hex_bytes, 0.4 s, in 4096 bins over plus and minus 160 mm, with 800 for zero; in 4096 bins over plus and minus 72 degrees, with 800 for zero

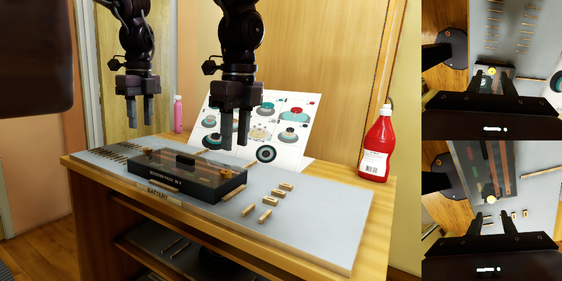R 53 142 514, 0 100 0, 69 0 72, 40. L -180 142 684, 0 100 0, 56 0 83, 40. Base. Camera 280, 1 26 96, 100 -3 0

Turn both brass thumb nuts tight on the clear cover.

5068246D8800800800A28AF87D76E1800800800A26800800800
